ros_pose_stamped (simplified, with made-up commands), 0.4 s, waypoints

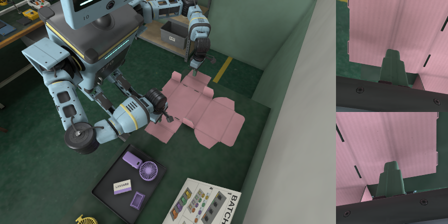R 476 -101 824, 1 6 -100, 1 -100 -6, 0. L 476 296 824, 0 -6 -100, 0 -100 6, 0. Base. Camera 723 -425 1596, -26 44 -86, 84 55 2
right_pose: {position: {x: 0.4755, y: -0.1005, z: 0.8241}, orientation: {x: -1.000, y: -0.005, z: -0.003, w: 0.031}}
right_gripper: {position: 0.0000}
left_pose: {position: {x: 0.4758, y: 0.2958, z: 0.8240}, orientation: {x: 0.999, y: 0.001, z: 0.002, w: 0.032}}
left_gripper: {position: 0.0000}
base: {forward: 0.0000, left: 0.0000, turn_left: 0.000}

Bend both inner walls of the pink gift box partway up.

right_pose: {position: {x: 0.4985, y: -0.1843, z: 0.8147}, orientation: {x: -1.000, y: -0.005, z: -0.001, w: 0.005}}
right_gripper: {position: 0.0004}
left_pose: {position: {x: 0.4976, y: 0.3796, z: 0.8141}, orientation: {x: 1.000, y: 0.001, z: 0.003, w: 0.006}}
left_gripper: {position: 0.0001}
base: {forward: -0.0001, left: 0.0000, turn_left: 0.000}
